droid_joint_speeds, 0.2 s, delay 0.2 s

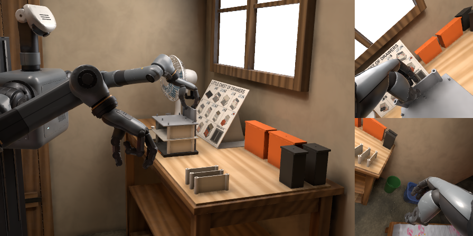R joints -6 73 27 130 70 -84 29, 479 -399 960, 0 0 -100, 100 0 0, 50, tips 17 14 124, 27 80 125, 6 80 125, -13 40 67. L joints 22 85 -12 119 56 -75 58, 582 388 955, 9 1 -100, -94 -32 -9, 19, tips 17 -29 124, 25 -65 125, 6 -65 125, -13 -40 66. Torso joints 516. Base. Camera 656 -1287 1262, -7 97 -21, 100 8 1

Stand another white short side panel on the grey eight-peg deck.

[-0.01, 0.00, 0.01, 0.01, 0.00, -0.01, 0.00, 0.48, 0.000, 0.000, 0.000, 0.000, 0.000, 0.000, 0.000, 0.000, 0.000, 0.000, 0.000, 0.000, 0.47, -0.31, -0.30, 0.04, 0.09, -0.03, -0.38, 0.80, 0.000, 0.000, 0.000, 0.000, 0.000, 0.000, 0.000, 0.000, 0.000, 0.000, 0.000, 0.000, 0.000, 0.000, 0.000, 0.00]
